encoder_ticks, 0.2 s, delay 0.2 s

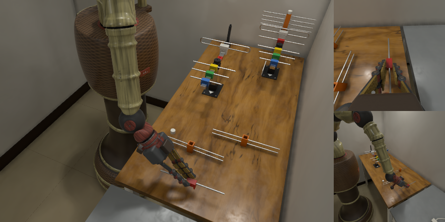R joints 33 47 40 74 -76 -35 27, 689 -237 66, 63 26 -73, 38 -92 1, 19. Torso joints 373. Base. Camera 1009 -637 851, -53 51 -68, 69 72 0
2419,2583,2499,2889,1179,1647,2357,19,373,0,0,2048

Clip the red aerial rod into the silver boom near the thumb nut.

2352,2338,2606,3058,1350,1671,2286,9,371,0,0,2048
